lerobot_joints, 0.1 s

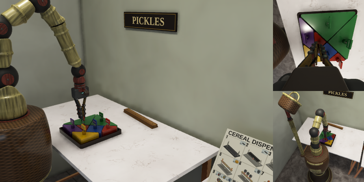R joints 15 3 47 110 1 20 -90, 413 -99 130, 0 1 -100, 96 -28 0, 5. Torso joints 332. Base. Camera -617 -1189 757, 79 53 -31, 56 -83 -1
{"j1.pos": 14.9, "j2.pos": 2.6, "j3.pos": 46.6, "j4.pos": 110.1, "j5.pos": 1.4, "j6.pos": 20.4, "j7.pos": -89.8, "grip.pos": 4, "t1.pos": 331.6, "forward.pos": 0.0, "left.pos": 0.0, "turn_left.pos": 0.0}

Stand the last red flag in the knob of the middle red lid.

{"j1.pos": 14.9, "j2.pos": 3.1, "j3.pos": 47.0, "j4.pos": 109.9, "j5.pos": 1.4, "j6.pos": 19.6, "j7.pos": -89.8, "grip.pos": 0, "t1.pos": 331.6, "forward.pos": 0.0, "left.pos": 0.2, "turn_left.pos": 0.0}
